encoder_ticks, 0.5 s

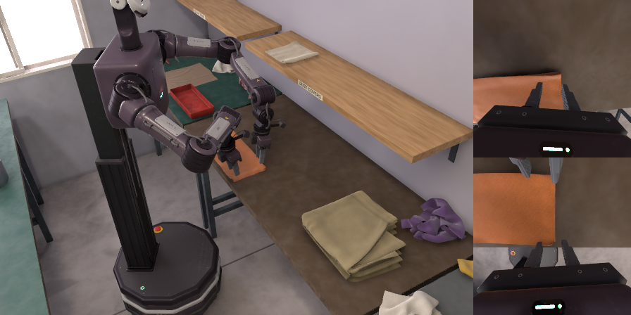R joints 65 32 -91 110 -73 -30 128, 380 -48 60, 12 12 -99, 56 -83 -4, 38. L joints 80 14 -104 74 -72 1 -13, 486 32 58, -9 -5 -99, 29 -96 2, 38. Torso joints 767. Base. Camera 541 -1471 1176, -8 80 -59, 100 5 -7
2782,2415,1012,3300,1214,1706,3503,38,2963,2202,864,2888,1233,2063,1904,38,767,0,0,2048

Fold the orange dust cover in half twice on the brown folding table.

2767,2371,1013,3235,1208,1719,3546,38,2961,2131,827,2819,1227,2059,2051,38,767,0,0,2048
